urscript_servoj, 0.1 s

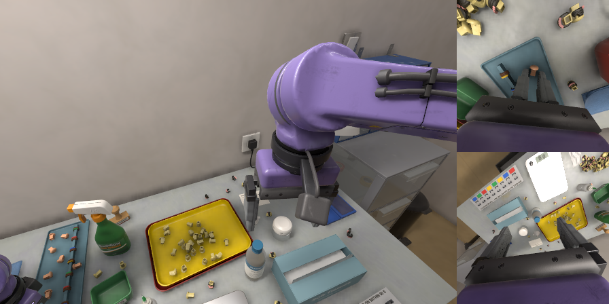R joints 152 39 68 116 -5 -110 103, 342 -107 376, 0 0 -100, 0 100 0, 94. L joints 135 113 33 121 -78 -105 35, 344 447 26, 0 0 -100, 27 96 0, 20. Torso joints 688. Base. Camera 137 -6 668, 80 -6 -60, -7 -100 0
servoj([2.6493, 0.6853, 1.1828, 2.0246, -0.0880, -1.9162, 1.7897]) # right
rq_move(0) # right
servoj([2.3579, 1.9701, 0.5706, 2.1161, -1.3675, -1.8271, 0.6083]) # left
rq_move(200) # left
set_torso([0.688])
set_base([0.000, 0.000, 0.0000])

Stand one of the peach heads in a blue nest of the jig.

servoj([2.3574, 1.9728, 0.5656, 2.1158, -1.3757, -1.8198, 0.6039]) # left
set_base([0.000, 0.000, 0.0001])
